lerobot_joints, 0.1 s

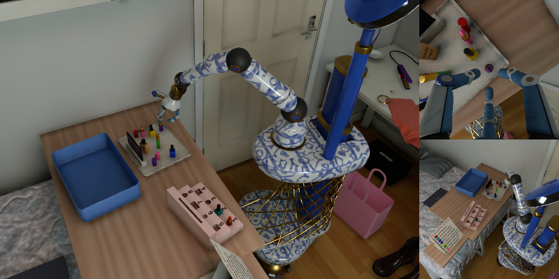R joints 17 42 -24 95 42 28 78, 561 -326 90, 36 -17 -92, -79 -59 -20, 38, tips 0 -27 146, 24 14 146, -24 14 147. Torso joints 524. Base. Camera 796 1110 1326, -22 -69 -69, -95 30 2
{"j1.pos": 17.3, "j2.pos": 41.9, "j3.pos": -24.1, "j4.pos": 94.7, "j5.pos": 42.0, "j6.pos": 28.4, "j7.pos": 78.4, "grip.pos": 27, "thumb_x.pos": 0.0, "thumb_y.pos": -26.5, "thumb_z.pos": 146.1, "index_x.pos": 23.6, "index_y.pos": 13.8, "index_z.pos": 146.4, "middle_x.pos": -23.6, "middle_y.pos": 13.6, "middle_z.pos": 146.5, "t1.pos": 523.6, "forward.pos": 0.0, "left.pos": 0.0, "turn_left.pos": 0.0}

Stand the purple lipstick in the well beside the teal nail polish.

{"j1.pos": 17.5, "j2.pos": 42.2, "j3.pos": -23.9, "j4.pos": 94.5, "j5.pos": 42.2, "j6.pos": 28.2, "j7.pos": 78.2, "grip.pos": 27, "thumb_x.pos": 0.0, "thumb_y.pos": -26.6, "thumb_z.pos": 146.1, "index_x.pos": 23.6, "index_y.pos": 13.9, "index_z.pos": 146.3, "middle_x.pos": -23.6, "middle_y.pos": 13.7, "middle_z.pos": 146.5, "t1.pos": 523.5, "forward.pos": 0.0, "left.pos": 0.1, "turn_left.pos": 0.0}
